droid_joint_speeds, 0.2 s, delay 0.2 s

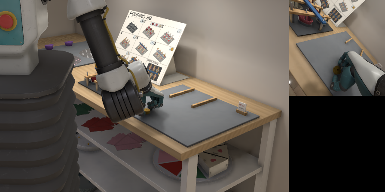R joints -20 22 106 -5 -57 46, 337 -382 808, 0 0 -100, 86 -52 0, 25, tips 16 19 106, 17 75 108, 6 43 74, -10 40 66, -21 39 59. Torso joints 438. Base. Camera -1043 -349 1447, 92 -1 -38, -1 -100 1

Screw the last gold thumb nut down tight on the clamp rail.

[0.00, 0.00, 0.00, 0.00, 0.00, 0.00, 0.81, 0.001, 0.024, 0.001, -0.002, -0.026, 0.001, 0.000, 0.000, 0.000, 0.000, 0.000, 0.000, 0.000, 0.000, 0.000, 0.000, 0.000, 0.000, 0.00]
